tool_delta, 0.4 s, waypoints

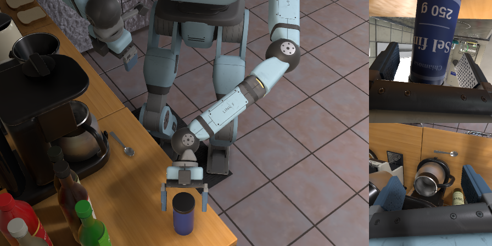R -176 681 828, 0 94 34, 80 21 -57, 94. L 1 962 541, -2 50 -87, 100 0 -2, 94. Camera 1055, 0 76 65, 100 0 0

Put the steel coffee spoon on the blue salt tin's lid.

R500500500500500500500 L508484421495506495500
